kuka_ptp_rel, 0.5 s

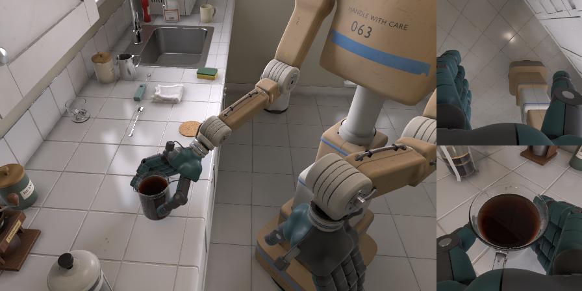R joints 24 1 64 -15 -29 110, 757 -213 69, 86 -5 -51, -5 -100 1, 82, tips 0 -56 180, 43 52 183, 14 51 183, -14 52 183, -43 52 183. L joints 50 14 60 16 -109 98, 653 243 181, 0 0 -100, 0 -100 0, 156, tips 0 97 180, 43 -93 183, 14 -93 183, -14 -93 183, -43 -93 183. Torso joints 742. Camera 999 372 817, -48 -57 -67, -76 65 0

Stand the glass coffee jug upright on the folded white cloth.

R: PTP_REL {A1 -0.56, A2 -0.12, A3 4.07, A4 1.35, A5 -3.36, A6 -1.80}
R: GRIP(66.8)
R: SET_thumb({thumb_x 0.0, thumb_y 1.3, thumb_z -0.3})
R: SET_index({index_x 0.0, index_y -1.4, index_z -0.1})
R: SET_middle({middle_x 0.0, middle_y -1.4, middle_z -0.1})
R: SET_ring({ring_x 0.0, ring_y -2.3, ring_z -0.1})
R: SET_little({little_x 0.0, little_y -2.4, little_z -0.1})
L: PTP_REL {A1 -0.19, A2 0.03, A3 0.43, A4 0.03, A5 -0.19, A6 0.05}
